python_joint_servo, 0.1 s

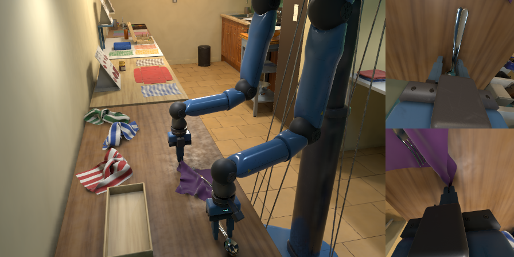R joints -11 5 83 0 -88 -79, 462 -142 831, 0 0 -100, 100 0 0, 2. L joints 19 -1 89 0 -88 -109, 412 331 825, 0 0 -100, -100 0 0, 35. Torso joints 792. Base. Camera 647 1065 1540, -18 -89 -42, -98 21 -2
right.servo_j([-0.190, 0.094, 1.455, -0.001, -1.544, -1.377])
right.gripper.move(0.002)
left.servo_j([0.334, -0.009, 1.555, -0.003, -1.542, -1.906])
left.gripper.move(0.035)
torso.move(0.792)
base.move(0.000, 0.000, 0.000)

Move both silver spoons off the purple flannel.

right.gripper.move(0.003)
